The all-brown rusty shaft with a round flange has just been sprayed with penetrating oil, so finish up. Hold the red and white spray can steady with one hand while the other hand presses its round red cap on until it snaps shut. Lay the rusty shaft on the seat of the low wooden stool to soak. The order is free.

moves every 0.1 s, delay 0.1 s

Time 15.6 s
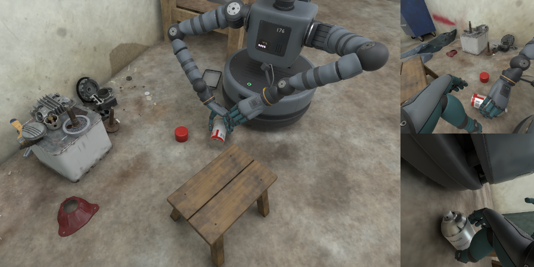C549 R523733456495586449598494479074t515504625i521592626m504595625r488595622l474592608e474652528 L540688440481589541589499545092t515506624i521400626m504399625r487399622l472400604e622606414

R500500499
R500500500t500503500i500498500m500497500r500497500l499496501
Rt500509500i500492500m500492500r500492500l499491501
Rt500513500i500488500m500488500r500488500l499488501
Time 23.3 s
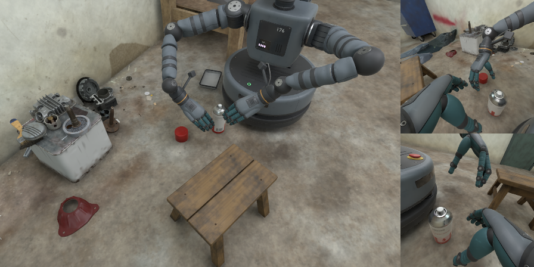C549 R503713455525594524567501426088t515495625i521598625m504598625r488599622l473596606e471644520 L537689444479589540588499547092t515506624i521400626m504399625r487399622l472400604e620610413

R484498503488500513500 L495502508500499501500
R484498503488500513500 L495502508500499500500
R485499503488500513500 L496503507500498500500
R485499503488500513500 L495502506
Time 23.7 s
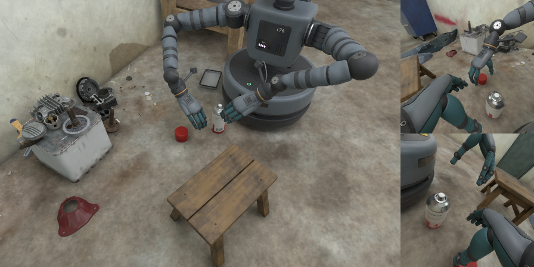C549 R495712456506600505567500425088t515495625i521598625m504598625r488599622l473596606e471640530 L535691447478589539587500549092t515506624i521400626m504399625r487399622l472400604e617613412

R484499503488500514500 L495502507500499501500
R484499503488500514500 L496502506
R485500503489500513500 L497502505500499500500
R487500503490500511500 L497501504
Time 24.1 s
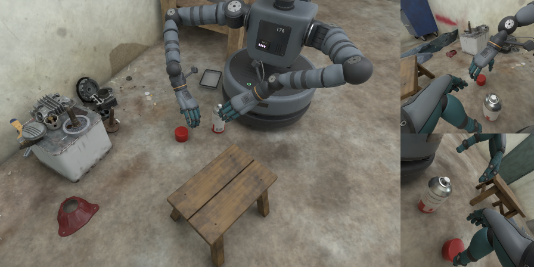C549 R487712456485598487567500425088t515495625i521598625m504598625r488599622l473596606e472637538 L533692449477589539587500550092t515506624i521400626m504399625r487399622l472400604e614616411

R489499502492500509500 L497501504500499500500
R492499502494500507500 L498501503
R495500501496500504500 L499501502
R498500501498500502500
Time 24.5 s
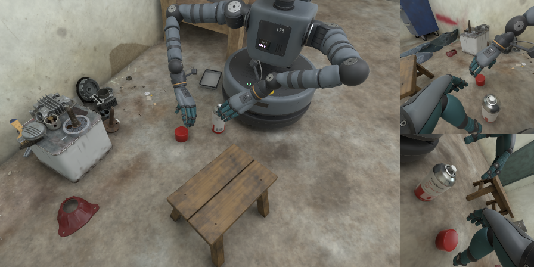C549 R483712456475594477567500425088t515495625i521598625m504598625r488599622l473596606e472636542 L532692451477589539586500551092t515506624i521400626m504399625r487399622l472400604e613618411

hold
hold
hold
R500502499t500504500i500496500m500496500r500496500l499500500 L500503501501500501500
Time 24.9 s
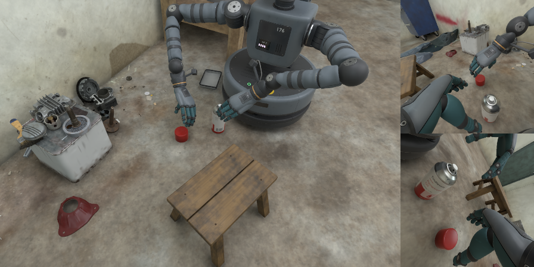C549 R482712456475594477567500425088t515495625i521598625m504598625r488599622l473596606e473636542 L532692451477589539586500551092t515506624i521400626m504399625r487399622l472400604e613618411

R499506498 L499508501503500502500
R498511498t500501500i501500500m501500500 L499515502506499504500
R497515498t500507501i500496501m500498500e499505496 L498522503509499506500e511535498
R498519497t500501500i500499500m500499500e498506489 L498528505512500507500
